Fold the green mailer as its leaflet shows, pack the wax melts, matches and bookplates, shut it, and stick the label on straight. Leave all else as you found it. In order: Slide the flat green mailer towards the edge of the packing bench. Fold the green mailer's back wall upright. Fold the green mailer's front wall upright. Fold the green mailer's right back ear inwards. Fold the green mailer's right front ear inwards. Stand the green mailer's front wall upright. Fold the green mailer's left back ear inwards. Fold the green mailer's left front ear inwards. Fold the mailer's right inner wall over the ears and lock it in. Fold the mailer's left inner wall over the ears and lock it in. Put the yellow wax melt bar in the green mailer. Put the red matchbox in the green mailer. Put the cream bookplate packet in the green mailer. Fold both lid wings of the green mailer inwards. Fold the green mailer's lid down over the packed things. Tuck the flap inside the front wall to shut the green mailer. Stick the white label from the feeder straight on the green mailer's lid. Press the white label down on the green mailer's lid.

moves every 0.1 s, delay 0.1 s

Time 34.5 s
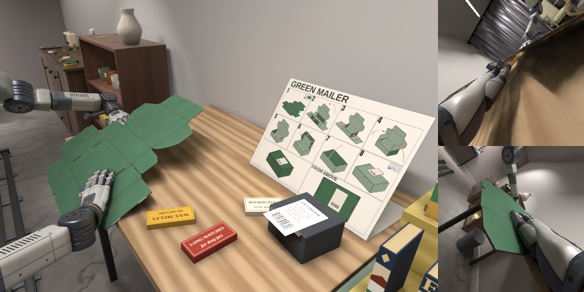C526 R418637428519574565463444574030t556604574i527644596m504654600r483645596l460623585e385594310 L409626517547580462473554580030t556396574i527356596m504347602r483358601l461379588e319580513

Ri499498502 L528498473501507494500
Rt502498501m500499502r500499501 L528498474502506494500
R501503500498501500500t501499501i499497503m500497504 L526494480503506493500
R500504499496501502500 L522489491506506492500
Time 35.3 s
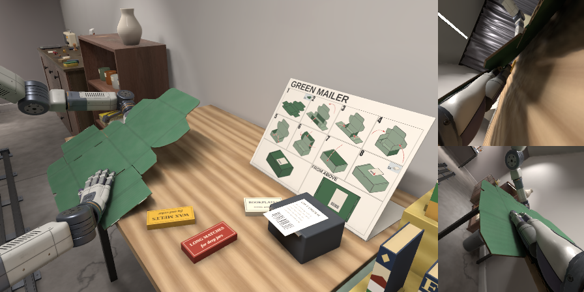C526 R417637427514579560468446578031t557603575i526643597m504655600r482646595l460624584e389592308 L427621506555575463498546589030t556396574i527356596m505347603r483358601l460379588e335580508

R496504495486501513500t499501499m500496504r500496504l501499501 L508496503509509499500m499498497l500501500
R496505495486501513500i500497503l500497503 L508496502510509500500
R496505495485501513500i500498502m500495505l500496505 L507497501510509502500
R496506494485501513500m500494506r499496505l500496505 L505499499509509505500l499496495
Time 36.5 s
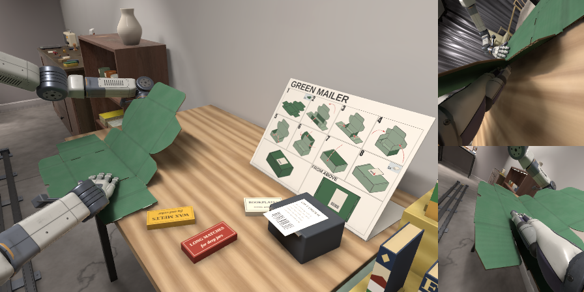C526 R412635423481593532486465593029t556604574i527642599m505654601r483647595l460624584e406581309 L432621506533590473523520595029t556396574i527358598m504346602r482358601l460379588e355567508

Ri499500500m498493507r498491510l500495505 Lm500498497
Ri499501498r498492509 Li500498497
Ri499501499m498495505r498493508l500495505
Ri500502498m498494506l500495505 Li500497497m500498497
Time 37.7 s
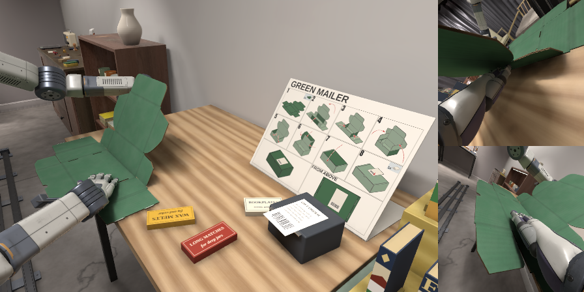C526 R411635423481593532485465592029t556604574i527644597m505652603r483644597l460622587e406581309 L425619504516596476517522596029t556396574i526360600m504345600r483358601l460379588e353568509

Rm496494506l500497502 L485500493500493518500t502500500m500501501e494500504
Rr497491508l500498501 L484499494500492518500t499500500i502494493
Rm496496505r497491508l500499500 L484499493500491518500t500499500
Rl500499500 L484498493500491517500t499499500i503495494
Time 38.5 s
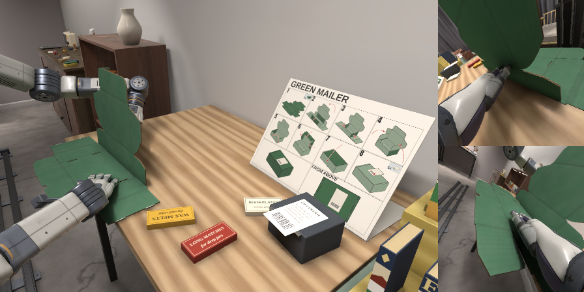C526 R411634423482593533485464592029t556604574i527644597m505652604r483644598l460621587e406581308 L411618499476594475482521596031t555396575i526353593m505346602r483358601l460379588e347570512

Rm495497503r496492509l501500498 L483501493500489514500i503499498
Rm495497503r497492509l501499499 L482501492500489513500t499499499i502499499l499496495
Rm495497503 L481502493500489511500t498499499i499501501
Rl500500499 L482503492500489508500t502500499i498502502
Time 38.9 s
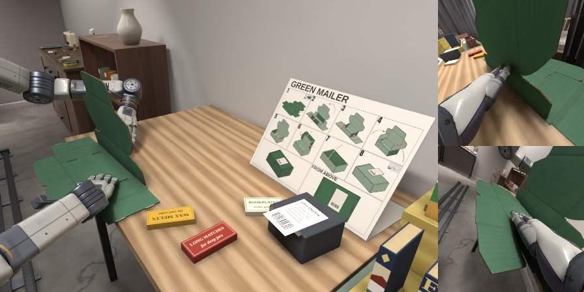C526 R411635422481593532485465592030t556604574i527644597m504654602r482646597l460622583e406581308 L403618496463588470464516592031t554395575i529353592m505346602r483358601l461381590e339572513

Rl500500501 L483505492502489504500t502501500
L483507492504490499500t504502500i499504504
Rr497490509l500499503 L485508493506492494500
Rm495496504l500499502 L487508495507495490500i499503503
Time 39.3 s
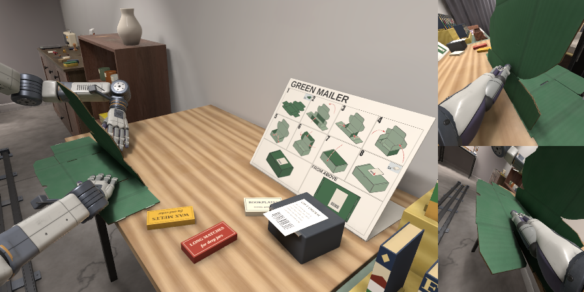C526 R411635422481593532485465592030t556604574i527644597m504654601r482646596l460623583e406581308 L396619492465587467450512586030t555395574i527355594m505346602r483358601l460380588e327575516

L490509497507498488500t501501501i499504505
Rm495495505r497490510l500499502 L493509499507500488500t502501501i499505506
L495507500507501490500i499505507
L497506501505501493500i500503505
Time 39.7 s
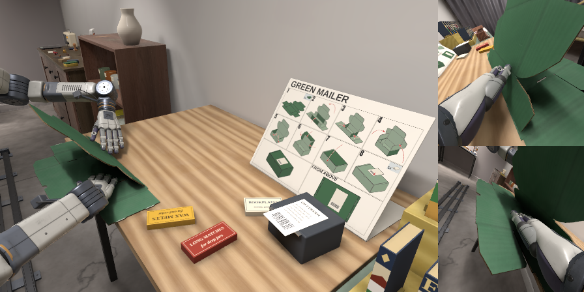C526 R411635422481593532485465592030t556604574i527644597m504654601r482646596l460623584e406581308 L393622491480594474449513585031t556396574i526355594m505346602r483358601l460379588e314575517

L498505502503501496500i501504506
Rm496495505r497490511l500498502 L499504502i501504505
Li502505506
Rr497489511 Lt501501501i502505506
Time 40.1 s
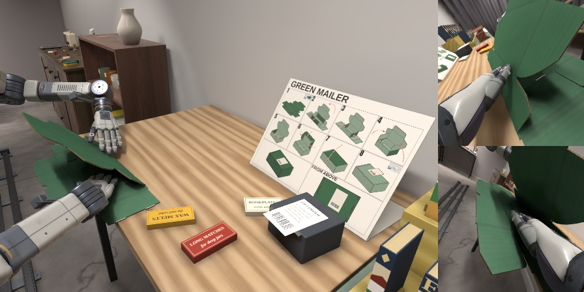C526 R411635422481593532485465592030t556604574i527644597m504653602r482646596l460623585e406581308 L392622491485596477449513585031t556396574i525354594m505346602r483358601l460379588e310575518

Rr497491510l500498503 Li502505505
Rr497491509 L500504502502501499500
L500504502505501496500i503505505e493496503
Rm496495505r497489511l500499502 L500505501508501492500i503507507e488494504
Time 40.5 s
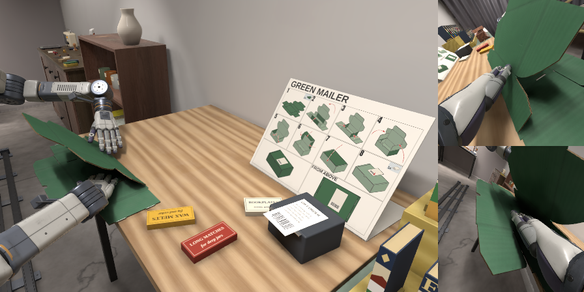C526 R411635422481593532485465592030t556604574i527644597m504653602r482645597l460623585e406581308 L392622491486596477449513585031t556396574i526355594m505346602r483358601l460379588e310575518

Rm496495505r497490509l500498502 L499506501509501490500
Rr497491509l500497503 L499507501509501490500t500501502i502507507
Rm496496505r497491508l500499500 L498508501510501491500t499501502
Rm496497503r497491507 L499509501510501492500t499501503i502507507
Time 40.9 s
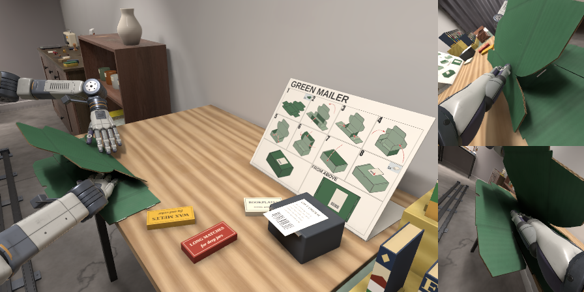C526 R411634423482593533485464592029t556604574i527644597m504652604r482644599l460621588e406581308 L393622491499599486450512586029t556395573i527356595m505346602r483358601l460379588e305573519

Rr497492506l499501498 L499509501508501494500t500502504
Rm496498502r497493506 L499510501507502496500t500502504i501507508
Rr497492506l500500498 Lt501503504i501507508
Rl500500498
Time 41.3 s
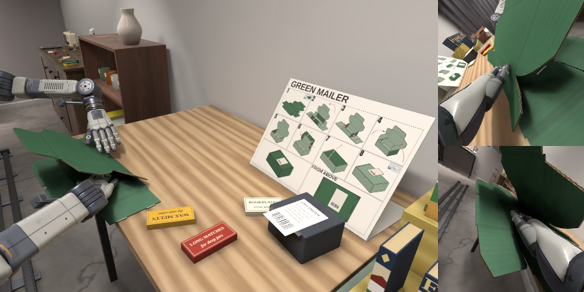C526 R411635423482593532485465592029t556604574i527644597m504653602r482645597l460622586e406581309 L393622491507599491451511587028t554394572i527356596m505346602r483358601l460379588e301572519

Rl500500498 Lt502504505
Rr498490509l500500499 Lt501503506
Rl499500499 Lt500503506
Rl499499498 Lt501504506l500501500
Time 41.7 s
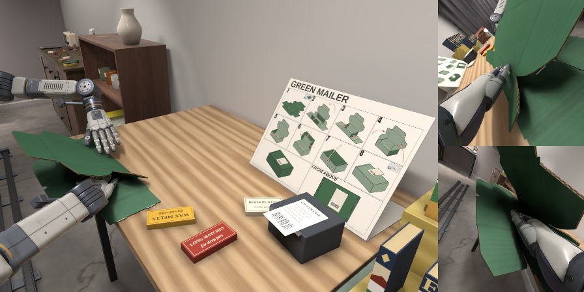C526 R411635422482593532485465593030t556604574i527644597m504654602r482645596l460623585e406581309 L393622491507599491452511587028t555395573i527357597m505346602r483358601l460379588e301572519

Rl499500497 Lr500501500
Rl500500497 Lr500497496
Rr498490510l500499499 Lt502505506l499496495
Rl500499501
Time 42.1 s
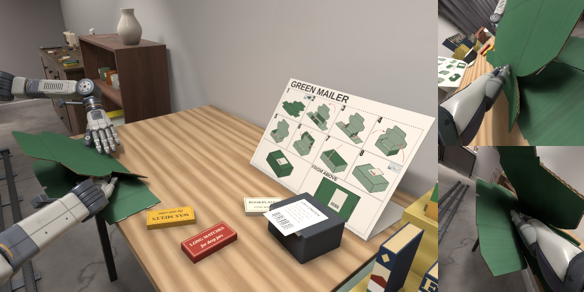C526 R411635422481593532485465593030t556604574i527644597m504654601r482645595l460623582e406581309 L393622491507599491452511587029t555395573i527357597m505346602r483359603l461382591e301572519

Rr498490511l500499502 Lt501504506
Rm496495506r498489512l500500502 Lt501504506
Rr498488513l500500502 Li501505506
Rr498490511
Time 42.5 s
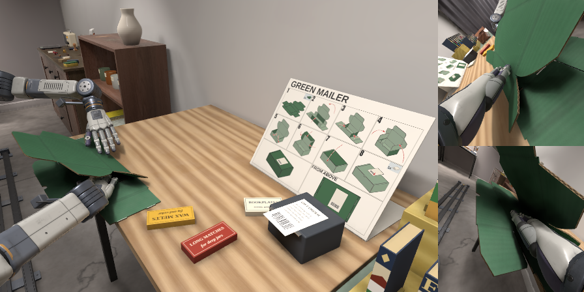C526 R411635422481593532485465593030t556604574i527644597m504654601r482646596l460623583e406581309 L393622491507599491452511587029t555396574i527357598m505346602r483358601l460380588e301572519

Rr498489511l500499502
Rm496494506r498489511 Li502505505
Rl501499502
Rr498489511 L499510503505501501500
Rm496496504l501499502
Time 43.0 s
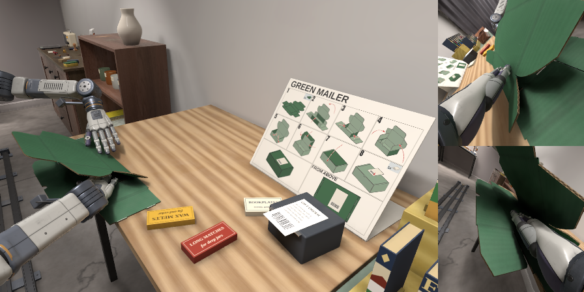C526 R411635422481593532485465593030t556604574i527644597m504654602r482646597l460623585e406581309 L393622491507599491451511587029t554396574i527357598m505346602r483358601l460379588e301572519

Rm497495505r498488512 Lt501504506i501505504
Rl500498502
Rl500496504
Rl500497503 Lt502505506
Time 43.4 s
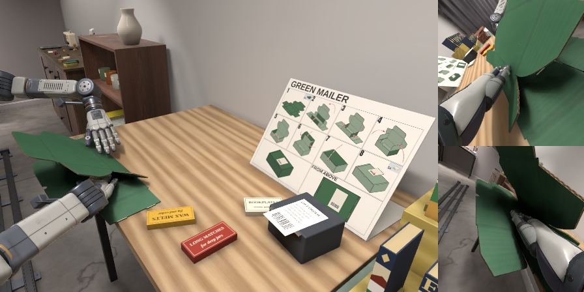C526 R411635422481593532486465592030t556604574i527644597m504653602r482645597l460623585e406581309 L393622491506599491451511587029t554396574i527358597m505346602r483358601l460379588e301572519

Rl500499500 Li501504505l500498497
hold
Lt500504506
Rm496496504l500499502 Lt501505506
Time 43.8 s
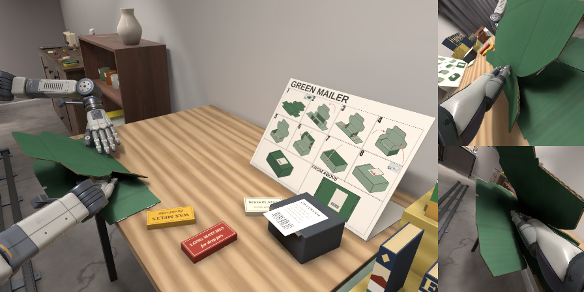C526 R411635422481593532485465592030t556604574i527644597m504653602r482645597l460623585e406581309 L393622491506599491451511587029t554396574i527357597m505346602r483358601l461380588e301572519

Lt500504506
Lr500501500
Rm497496504r499488511l500499501 Lt501504506r499497496
Lt500503506i501504504
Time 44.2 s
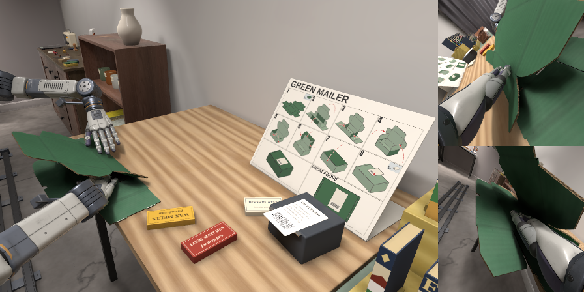C526 R411635422481593532485465592030t556604574i527644597m504653602r482645597l460623585e406581309 L393622491506599491451511587029t554396575i527357597m505346602r483360603l461380588e301572519

Lt499503505
Lt497502505
Rm497496505 Lt497503505r500497496
Li501504504
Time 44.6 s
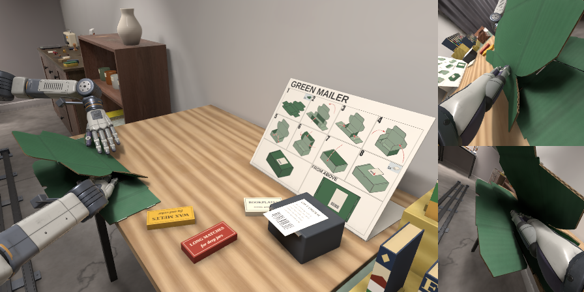C526 R411635423481593532485465593030t556604574i527644597m504653602r483645597l460623585e406581309 L393622491506599491451511587029t552395575i527357597m505346602r482358601l461380588e301572519

hold
hold
Rm496496504r498488512 Lt501502503i501505506
Rl499499501 L500508502504501501500
L500507502500500505500
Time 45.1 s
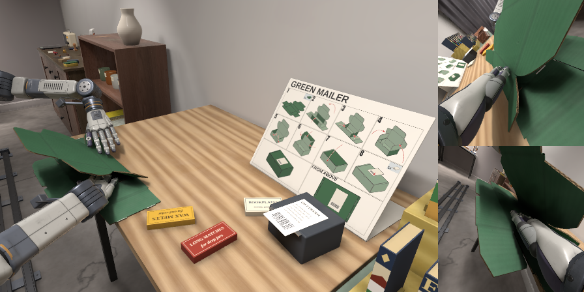C526 R411635422481593532485465593030t556604574i527644597m505653602r483645597l460623585e406581309 L393622491507599492451511587030t549396576i526356596m505346602r483358601l461379588e301572519

L499505501496499511500t501502502i502505506
L500503501493499516500
Rr498487512 L500500501491499517500t501500500
L501498500490499517500t503499498i502504504
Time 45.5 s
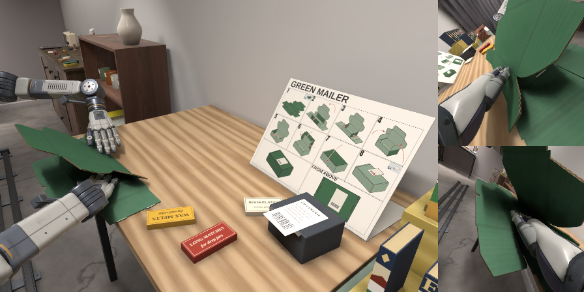C526 R411635422481593532485465593030t556604574i527644597m504653602r483645597l460623585e406581309 L392622491495599484449511585031t549397578i527356597m505346602r483358601l461379588e305573519

L501498500490499516500t505499497i501504504
L504497502491501514500t505499497i501504504
L507497504492502512500i501503503
L510497506494505509500
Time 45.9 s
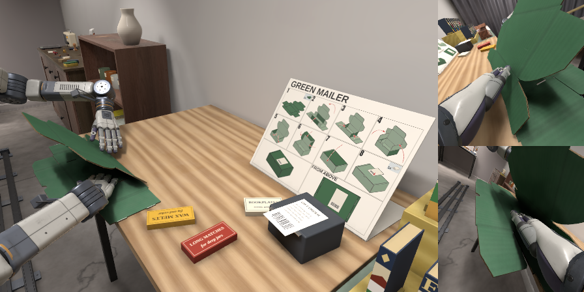C526 R411635423481593532485465592030t556604574i527644597m504653602r483645597l460623585e406581308 L392620490475592469445512583029t554396575i527359600m505346602r483358601l461379588e313575518

L512497507495507506500t501500500
L513497508497508503500i501501501
L513498508498507501500t501500500
L512499507499507499500t498499500i501500500
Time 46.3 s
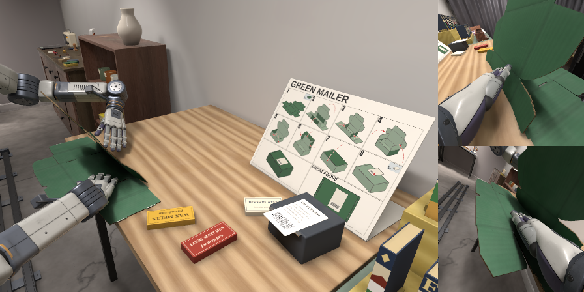C526 R411635423481593532485465592030t556604574i527644597m504653602r483645597l460623585e406581308 L395619492464586465450514586028t556396575i527360601m505346602r483358601l461379588e325575516

L510500505499507496500t501500500i500500499
L510500505500506495500i500499499
Rl500499502 L509500504501505494500i501498498
Rm496497503 L510500504501505494500t499500500i501498498
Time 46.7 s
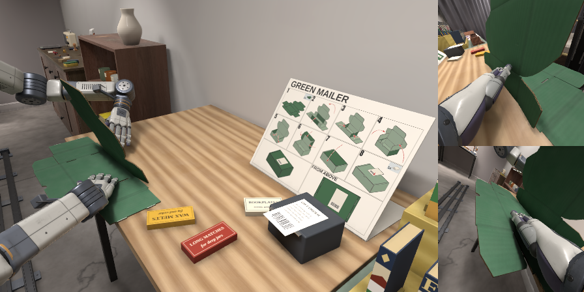C526 R411635423481593532485465592030t556604574i527644597m504653602r483645597l460623585e406581308 L399618495464587467459517590028t557396574i527360600m505346602r483358601l461379588e332574515

Rr497487512 L509501504500506494500i501498497
Rl500497503 L510501504500506494500i501498497l500501500
Rl500496504 L510501504501505494500i501497497
Rl500497503 L509501504501505494500i500499499
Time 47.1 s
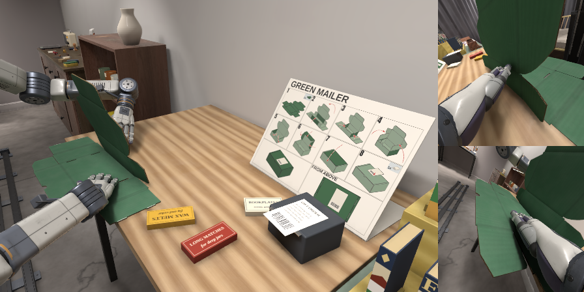C526 R411635423481593532485465592030t556604574i527644597m504653602r482645597l460623586e406581308 L403618496469591471467519593029t556396574i527358598m505346602r483358601l461379588e336573514

Rl500499501 L509501504501505494500i500499499l499496495
Rl499500500 L509501504500505494500
Rl500500499 L508501504500504494500i500500501
L507501503500504494500
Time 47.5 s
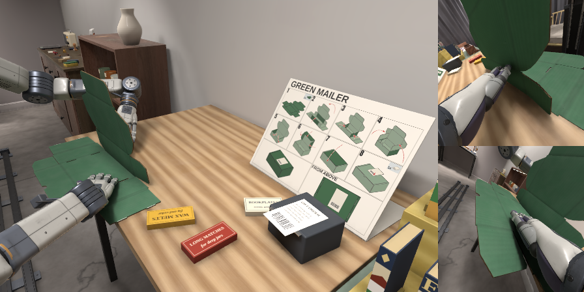C526 R411635423482593532485465592029t556604574i527644597m504653602r482645597l460623586e406581308 L406618498475593473475521595030t556396574i527356596m505346602r483358601l461380589e339572513

L507501503500504494500
Rl500499501 L508502503500504494500i500500499
L508502503500504494500i500499498
L507502503500504494500
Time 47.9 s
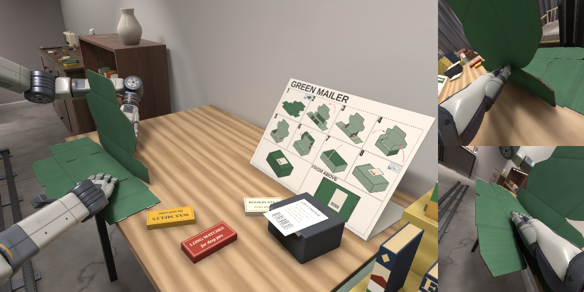C526 R411635423481593532485465592030t556604574i527644597m504653602r482645597l460623584e406581309 L409618499482595475482522596030t556396574i527356597m505346602r483358601l461380588e341572513

L507501503500504494500i500499498
Rl500499502 L507501503500503494500i500499498
L507502503500503494500
L507502503500504494500
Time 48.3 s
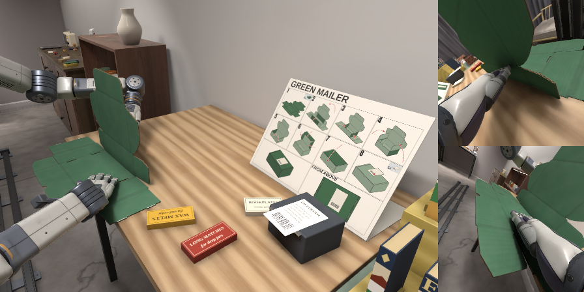C526 R411635423481593532485465592030t556604574i527644597m504653602r482645597l460623585e406581309 L412618500489596475489524597029t556396574i526358600m505346602r483358601l461379588e343571512

Rm497498503l500499501 L507502503500504494500
Rr498487512 L508502503500504494500
L507502503500503494500
Rm497498502 L506501502500503495500
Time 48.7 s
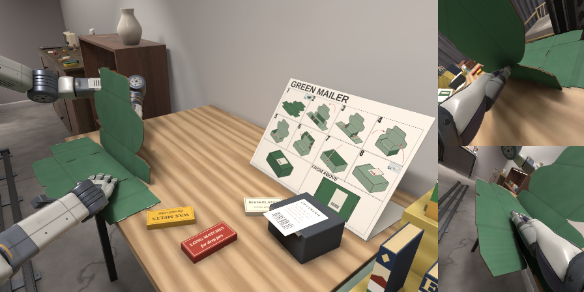C526 R411635423481593532485465592030t556604574i527644597m504654602r482645597l460623585e406581308 L415619501496597476496524597029t556396574i526359600m505346602r483358601l461379588e344571512

hold
Rl499499501 L502501501
hold
hold
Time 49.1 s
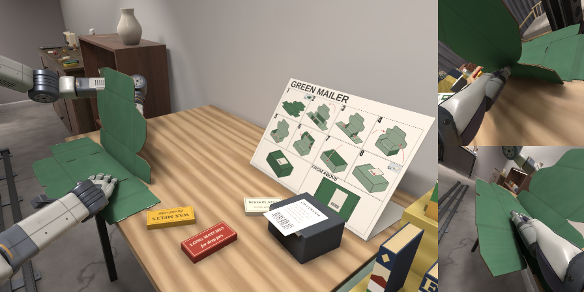C526 R411635423481593532485465592030t556604574i527644597m504654602r482645597l460623585e406581309 L416619501500597476500524597029t556396574i526359600m505346602r483358601l461379588e345571512

Rr498487513 L502501502500500498500
L504501503500501496500
Rl500499501 L505501504500502494500
L505501503500503494500
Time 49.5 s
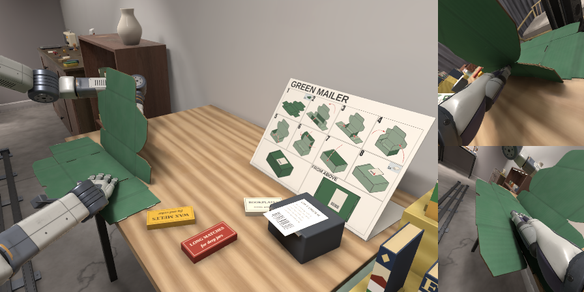C526 R411635422481593532485465592030t556604574i527644597m504654602r482645597l460623585e406581308 L417619502502597476501524597029t556396574i526359600m505346602r483358601l461379588e345571512

Rm497498502r497487512 L505501504500502494500
L505502504500502495500
L505502504500502495500r500501500
Rm497497502r498486513l500499502 L505501503500502494500r500497496
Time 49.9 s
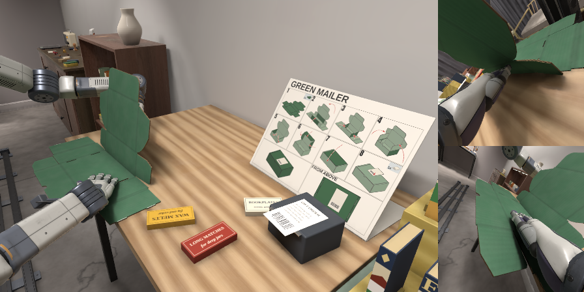C526 R411635422481593532485465592030t556604574i527644597m504654602r482645597l460623585e406581308 L419619503510597476506524597029t556396574i526359600m505346602r483358601l461379588e345570512

L505501503501502494500l500501500
Rm497497503 L504501504501502494500
Rm497498502l500497503 L504501504500502495500l500501500
Rl500496504 L504501503500502495500l499496495
